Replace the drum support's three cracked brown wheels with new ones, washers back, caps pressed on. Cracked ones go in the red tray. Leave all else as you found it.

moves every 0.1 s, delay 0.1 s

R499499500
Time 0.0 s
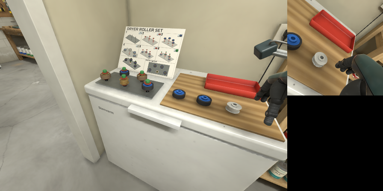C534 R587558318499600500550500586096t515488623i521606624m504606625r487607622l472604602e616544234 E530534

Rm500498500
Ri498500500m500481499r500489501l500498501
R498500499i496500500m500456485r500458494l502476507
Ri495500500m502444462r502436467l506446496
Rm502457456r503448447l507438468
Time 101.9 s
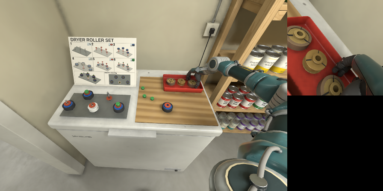C546 R579630404500600500469500595071t515504624i524590626m506590626r490539562l478539557e601563301 E474546

Rr500500502
hold
R499496498r500501501
R499485498r500501501
R497473496r500501501
R487469486r500500501
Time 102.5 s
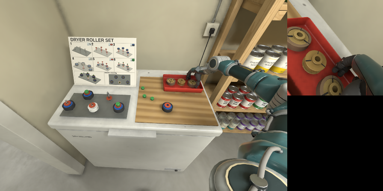C546 R579627403500600500469500595071t515504625i524590626m506590626r490540565l478539559e602562300 E474546

R476473474
R468484465
R465493462
R464499462
R463500462
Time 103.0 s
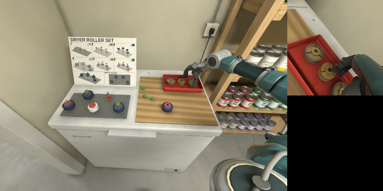C546 R565617389500600500469500595071t515504625i524590626m506590626r490540566l478539559e609556291 E474546

R463500462
R463499461
R463499461
R464500462
R464502462
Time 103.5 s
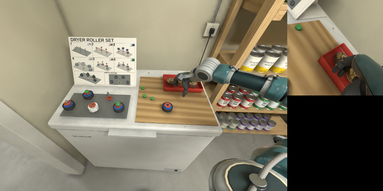C546 R546617370500600500469500595071t515504625i524590626m506590626r490540566l478539559e611554287 E474546

R465504463
R472509471
R481514480
R490511489
hold
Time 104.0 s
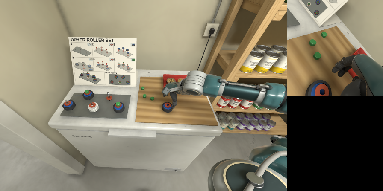C546 R533622355500600500469500595071t515504625i524590626m506590626r490540566l478539559e610556290 E474546

hold
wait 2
R500500499
R500500500
hold
R500500499
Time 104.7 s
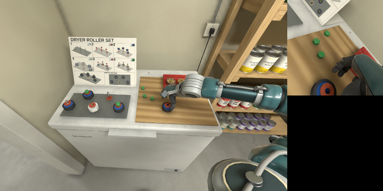C546 R532623355500600500468500595071t515504625i524590626m506590626r490540566l478539559e610556290 E474546

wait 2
R499509498t500502500i500499500m500497500
R499518498t500504500i500497500m500495500
R499521498
R500517499t500504500i500497500m500495500
R500509499t500504500i500497500m500495500
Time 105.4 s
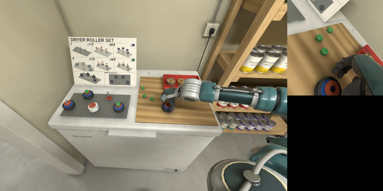C546 R532630355500600500468500595064t515507625i524587626m506585626r490540566l478539559e609557291 E474546

Ri500497500m500495500
Rt500504500i500497500m500495500
Rt500498500i500497500m500495500
Ri500496500m500499500
Ri500496500
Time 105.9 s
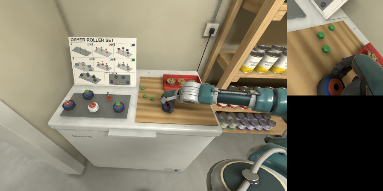C546 R533631355500600500468500595058t515508625i524582626m506579626r490540566l478539559e609558291 E474546

Ri500496500
Ri500495500
Ri500494500
Ri500497500
Rt500507500i499497499m500496499
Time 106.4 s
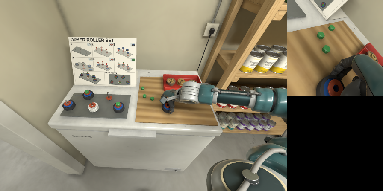C546 R532631355500600500468500595056t515507625i524577626m506579625r490540566l478539559e609558291 E474546

Rt501515499i499495499m500493498r500500498l501501498
Rt501520498i499492498m500491498r500500497
Rt501518498l501501497
Rt501518498i499489498m500490498r500500497
R499498498r500500497l500500498
R499489498l500500498
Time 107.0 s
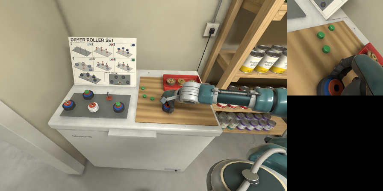C546 R532631355500600500468500595052t515510624i524576625m506577625r490540562l479540556e609558291 E474546

R499477499r500500497l500500498
R496463500
R491455500t501519498r500501497l500501498
R479453502
R468459505
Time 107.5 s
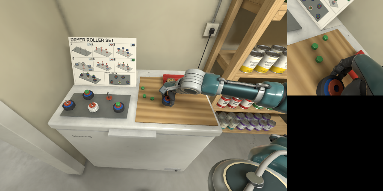C546 R528613356500600500469500595052t515509624i524576625m506577625r491540558l479541553e609557292 E474546

R457473509i499490499r499501499l500501498
R449487510
R445496511
R444499510r500501499e455517541
R445499510e452512537
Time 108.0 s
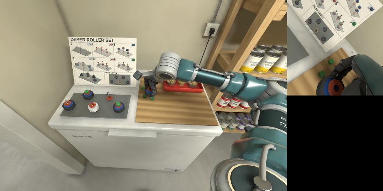C546 R502606361500600499469501595052t515509624i524576626m506577625r490541557l478542551e590567313 E474546

R445499510
R445499510
R445499510
R445499510
R445499510
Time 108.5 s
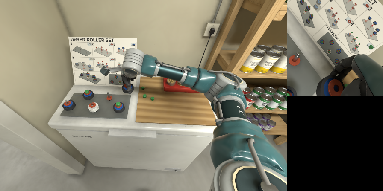C546 R474606367500600499469501595052t515509624i524576626m506577625r490542556l478542551e562572328 E474546

R445500510
R448502510e450500509
R459510507e461500505
R474514504e476505501
R488511501e490507499
